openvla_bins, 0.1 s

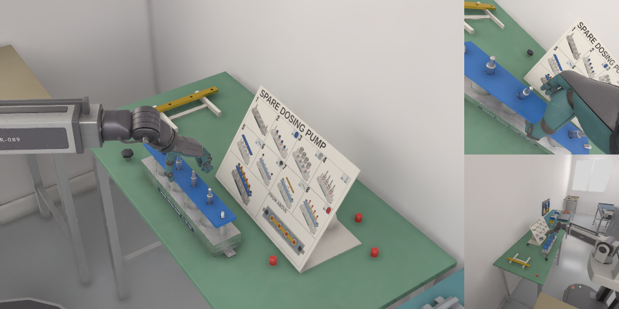R -119 42 1698, 0 79 61, 82 -35 45, 76, tips 15 2 122, 21 94 122, 3 92 123, -13 93 119, -28 95 102. Base. Camera 1220, -1 -78 -63

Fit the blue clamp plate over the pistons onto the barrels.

128 128 128 128 128 128 210 128 128 128 128 127 128 129 128 128 128 128 128 128 127 129 128 128 128
